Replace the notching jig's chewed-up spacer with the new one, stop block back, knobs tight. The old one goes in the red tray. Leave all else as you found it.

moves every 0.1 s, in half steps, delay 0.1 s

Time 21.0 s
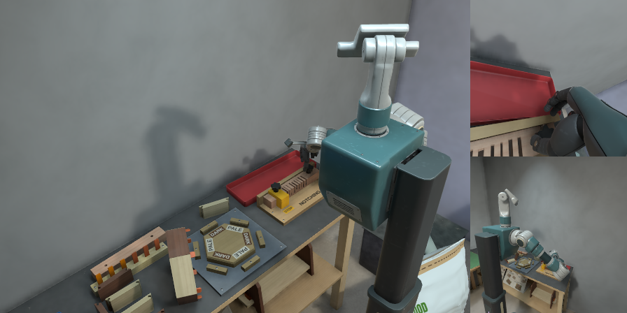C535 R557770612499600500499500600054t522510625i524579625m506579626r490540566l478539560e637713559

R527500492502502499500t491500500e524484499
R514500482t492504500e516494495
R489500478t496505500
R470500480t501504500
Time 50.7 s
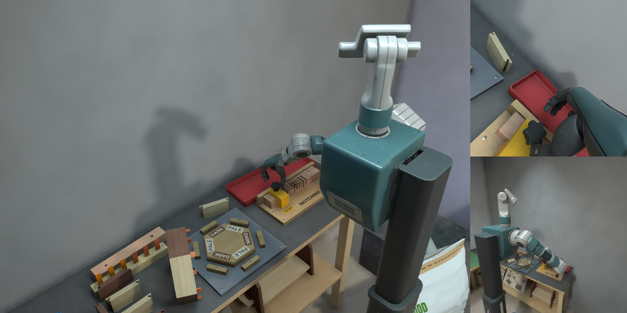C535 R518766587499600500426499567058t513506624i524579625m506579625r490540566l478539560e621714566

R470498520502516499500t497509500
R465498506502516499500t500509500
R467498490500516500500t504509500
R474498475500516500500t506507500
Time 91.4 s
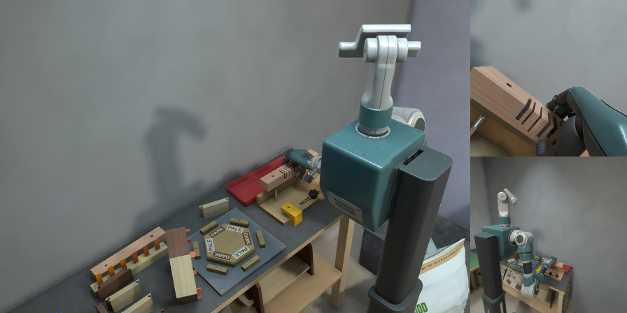C535 R532764602466586538442449564041t517511609i523569627m503564627r487579622l473585609e626740511

R452496556478504481500
R452498556476506481500
R455502556476506481500
R455510554477506482500
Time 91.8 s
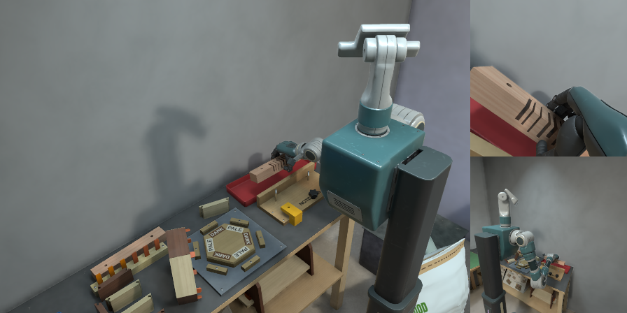C535 R524765612478594525439467572041t517511609i523569627m503564627r487579622l473585609e612741529

R464526545481504484500
R473542530486502488500
R486548515492502493500
R494542502
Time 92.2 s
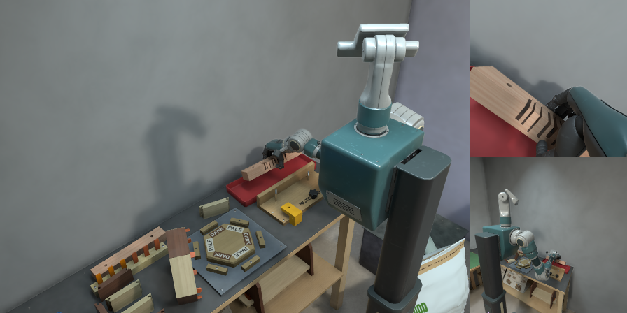C535 R518773619487598514438480576041t517511609i523569627m503564627r487579622l473585609e602738538

R500524497500500500500
hold
hold
hold
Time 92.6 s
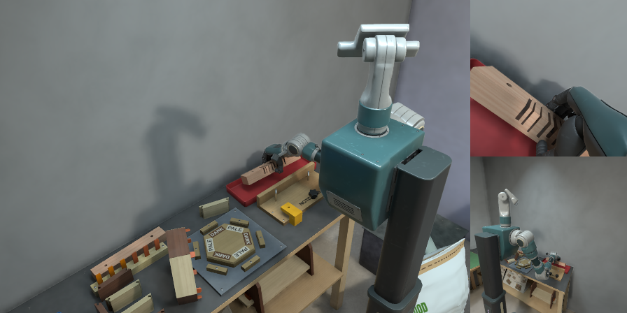C535 R519776619487598514438480576041t517511609i523569627m503564627r487579622l473585609e601738538

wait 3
R500496497
hold
hold
R500516497
R500534497
R499540496
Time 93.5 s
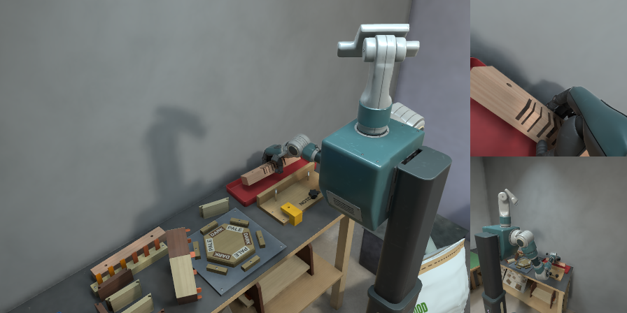C535 R519781620487598514438480576041t517511609i523569627m503564627r487579622l473585609e601739537

R498528497
R499520496
R500514497
R500506497
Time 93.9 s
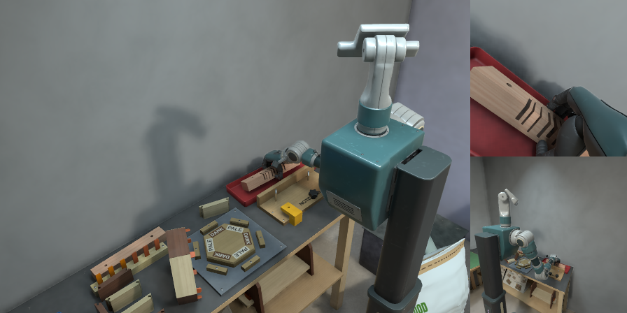C535 R519786620486598514438480576041t517511609i523569627m503564627r487579622l473585609e600739536

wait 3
R500498497
R500500497
hold
hold
Rt511498505i499508499m500509499
Rt507504506i497508498m502509498
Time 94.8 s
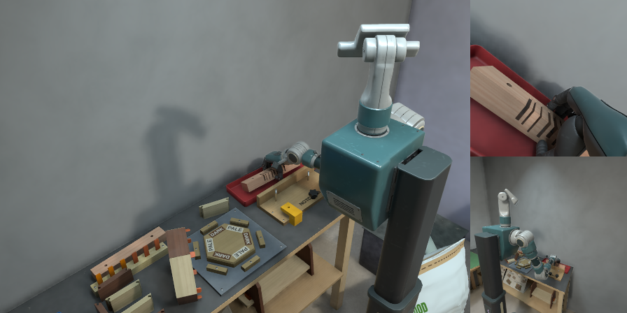C535 R519786619486598514438480576041t517511609i523569627m503564627r487579622l473585609e600739536

Rt507509505i495508498m503509498
Rt500503506i498505499m502506499
Rt495498506i501501500m500501500
R500500497t491492506i502498500m499499501
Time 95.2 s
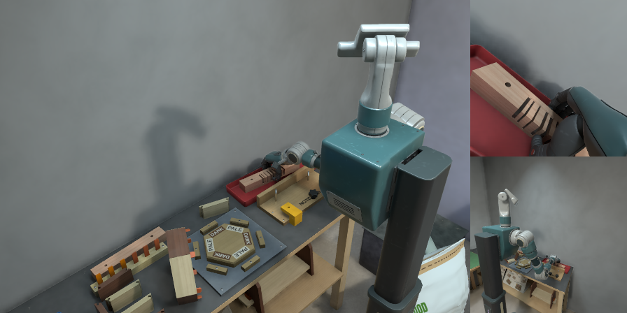C535 R519786619487598514438480576048t524514619i520578625m505575625r487579622l473585609e600739537

Rt494489505
Rt497488503
Rt499488502m500499500
Rt499486500
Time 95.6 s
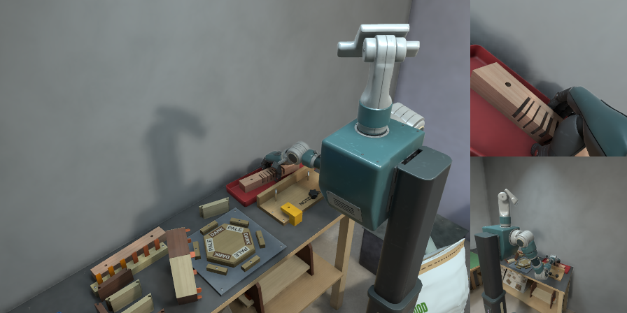C535 R518786620486598514438480576056t518504624i521576625m504573626r487579622l473585609e600739537

Rt499488499
Rt499488498
Rt499491498
Rt500497499
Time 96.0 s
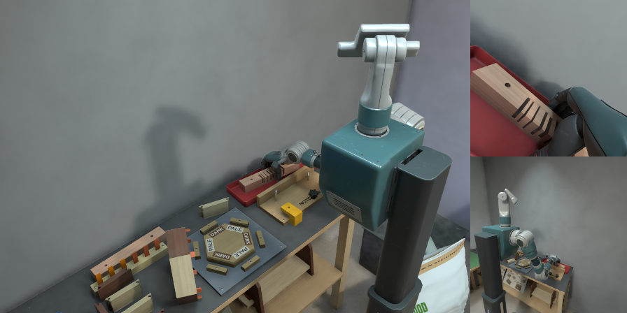C535 R518786620487598514438481576071t516488623i521576625m504573626r487579622l473585609e600739537

R500488497t501507501
R500470497t501511502
R497442500t501512501
R497420500t500504500
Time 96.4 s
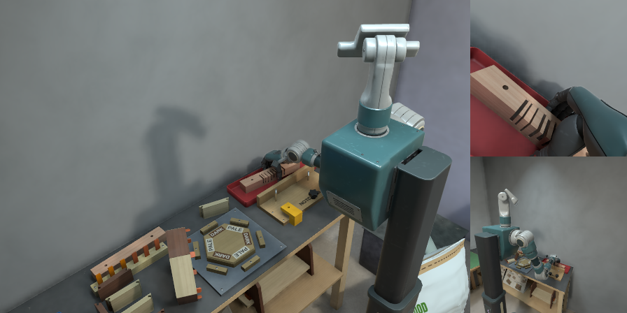C535 R518780619487598514438481576062t517498625i521576625m504573626r487579622l473585609e601739537

R498402501t499499500
R500394500
R498398497t499498500
R491408492t500499500
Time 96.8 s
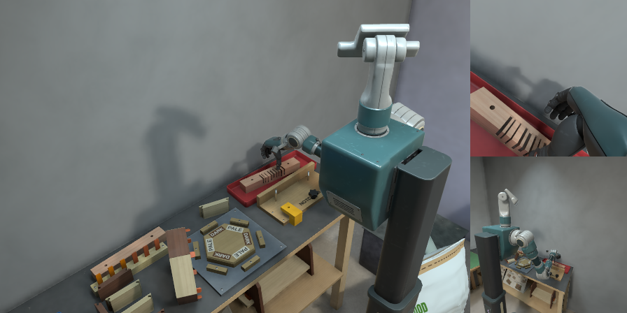C535 R518760620486598514438480576063t517497625i521576625m504573626r487579622l473585609e601737541

R478428477504498499500
R463448460508498501500
R446468441514498502500
R432476429517498502500
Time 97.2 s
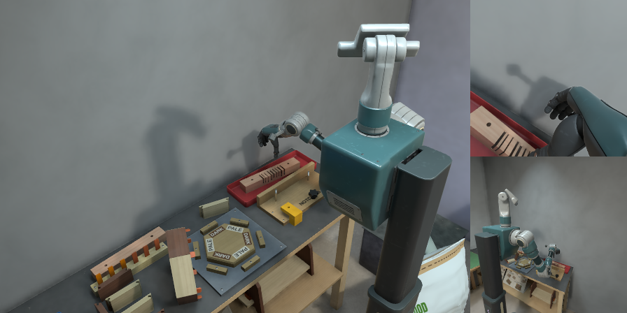C535 R511748613486597520438476574063t517496625i521576625m504573626r487579622l473585609e597737540

R426482421517496502500e466512468
R424482419518496501500e480502493
R426484421518494501500e486494511
R426484421517494502500e480492517
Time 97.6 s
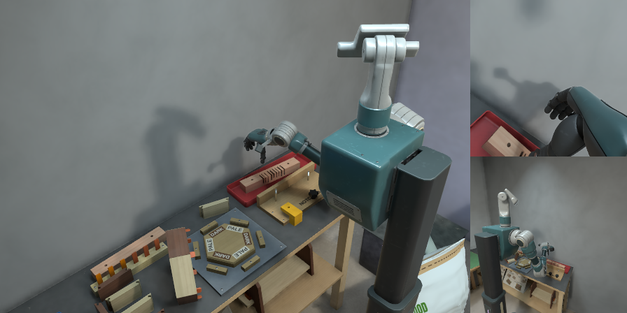C535 R497745599485594530436467570063t517496625i521576625m504573626r487579622l473585609e591738537

R426484421518494504500e470490513
R424482419518494504500e464486519
R426482421517494502500e461478532
R430486427517494502500e455474534
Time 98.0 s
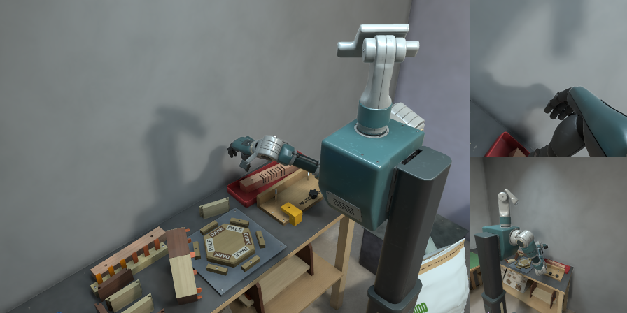C535 R482742584481589541434458562063t517496625i521576625m504573626r487579622l473585609e584736541

R453490450511496502500e466482518
R479496476
hold
hold
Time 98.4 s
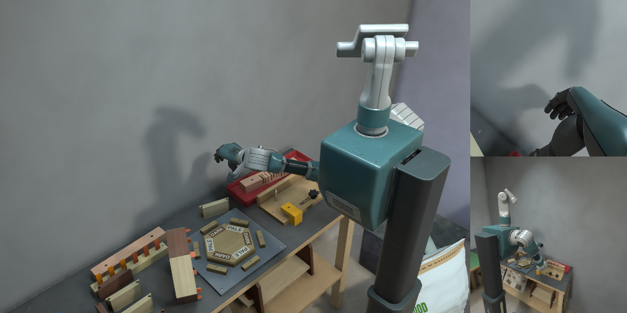C535 R473740576480586546433453558063t517496625i521576625m504573626r487579622l473585609e580733543

hold
Ri500503501m500501500
Rt499497500i501511502m500507501r501492498l500497500
Rt499494499i501517501m501519501r501470483l502479498
